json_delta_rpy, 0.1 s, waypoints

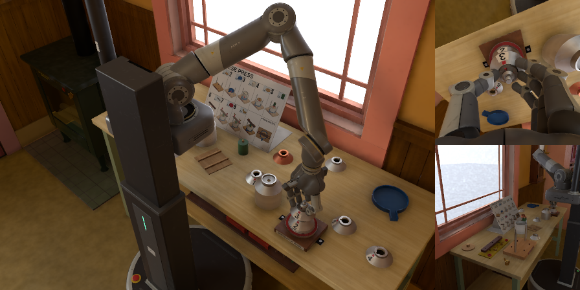R 206 -446 141, 2 4 -100, 38 92 5, 36, tips 0 -29 176, 30 23 177, 0 31 179, -30 22 177. Base. Camera -654 -915 1219, 54 55 -64, 68 -73 -5

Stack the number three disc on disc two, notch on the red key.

{"arm": {"position": {"x": 0.0, "y": -0.2, "z": -37.8}, "rotation": {"roll": -0.2, "pitch": -0.1, "yaw": 0.5}, "grip": 0.14, "thumb": {"thumb_x": 0.0, "thumb_y": 9.0, "thumb_z": -2.0}, "index": {"index_x": 0.0, "index_y": -1.0, "index_z": 1.0}, "middle": {"middle_x": 0.0, "middle_y": -12.1, "middle_z": -3.0}, "ring": {"ring_x": 0.0, "ring_y": -1.0, "ring_z": 0.0}}, "base": {"forward": 0.3, "left": 0.0, "turn_left": 0.0}}
